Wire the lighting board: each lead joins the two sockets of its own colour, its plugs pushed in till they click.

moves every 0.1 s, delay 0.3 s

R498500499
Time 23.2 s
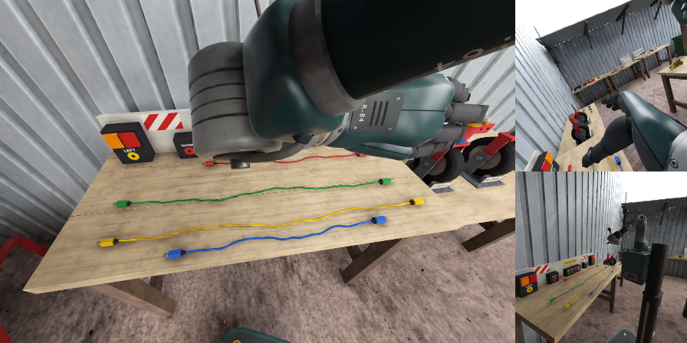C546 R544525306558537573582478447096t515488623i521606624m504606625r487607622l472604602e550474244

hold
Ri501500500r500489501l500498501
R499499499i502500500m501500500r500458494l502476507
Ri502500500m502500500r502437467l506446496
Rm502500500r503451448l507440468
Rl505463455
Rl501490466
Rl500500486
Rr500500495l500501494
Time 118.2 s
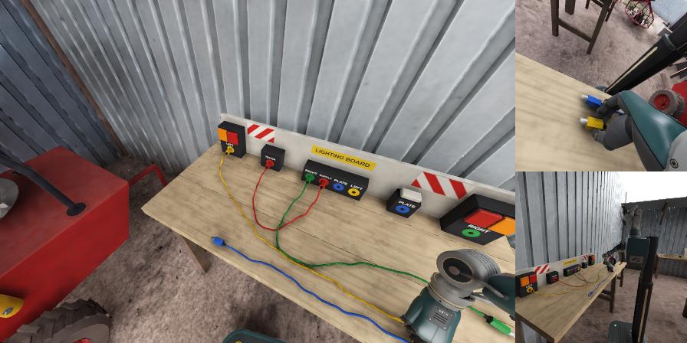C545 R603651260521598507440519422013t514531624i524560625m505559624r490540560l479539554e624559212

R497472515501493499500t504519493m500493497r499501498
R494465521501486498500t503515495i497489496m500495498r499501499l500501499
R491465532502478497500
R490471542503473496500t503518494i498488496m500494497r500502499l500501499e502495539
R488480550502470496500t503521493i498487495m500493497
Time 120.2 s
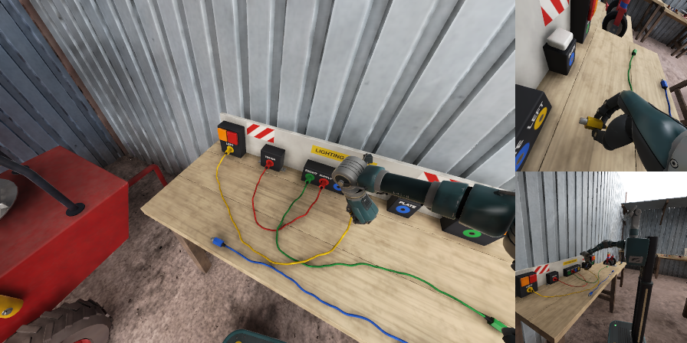C546 R586641338500596529575519436013t515531624i523559625m507559624r490543556l478541551e604560276

R499499499
hold
hold
R505501508500500501500
R510502516499500501500
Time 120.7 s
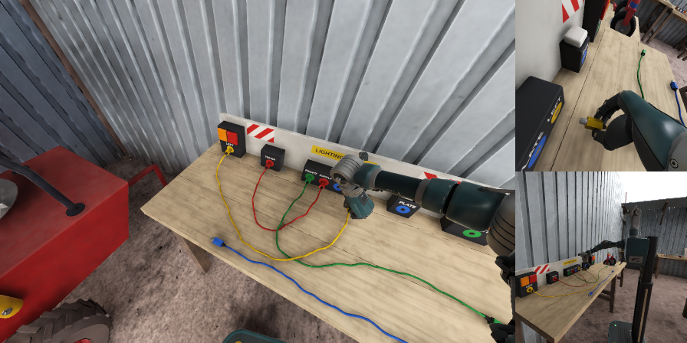C546 R587643343499595530576520438013t515531624i523560625m506559624r490543556l478541551e602562278

R511502518
R508501515499500500500
R506499511
R505499508
R503499506
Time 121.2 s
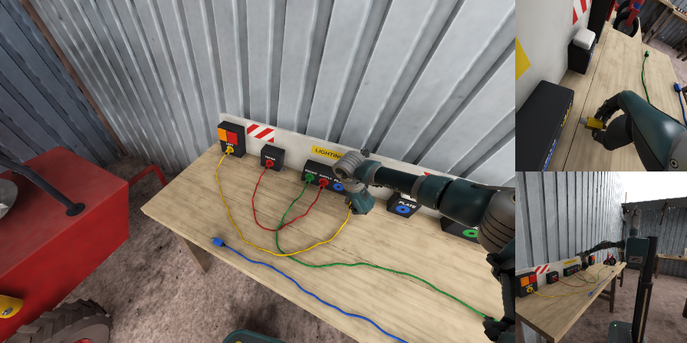C546 R591644349498596529576520438013t515531624i523560625m506559624r490543556l478541551e599563281

R502499505
R501498505498500501500
R501497506495501502500
R501496506494501503500t503519494
R500496506494500503500m500493497
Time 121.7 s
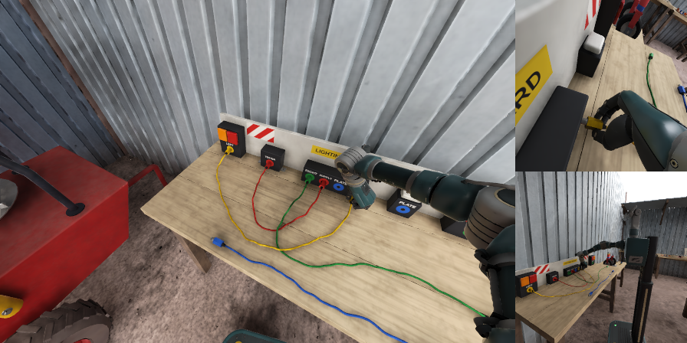C546 R593644353498596528576520438013t515531624i523560625m506559624r490543556l478541551e596563283

Rt503521493i498487495m500492496
Rt503523492i498486495m500491496
Rt503524491i498485494m500490495
hold
R499499501
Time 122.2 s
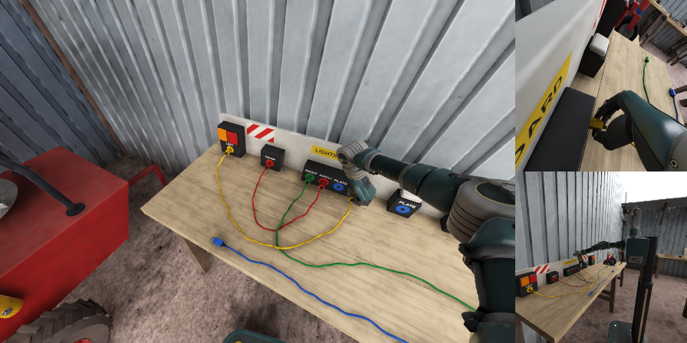C546 R593643355493598519574518436013t515531624i523560625m506559624r490543556l478541551e593564286

R499499503
R499498506
R499498508
R499497509501500500500
R500497511
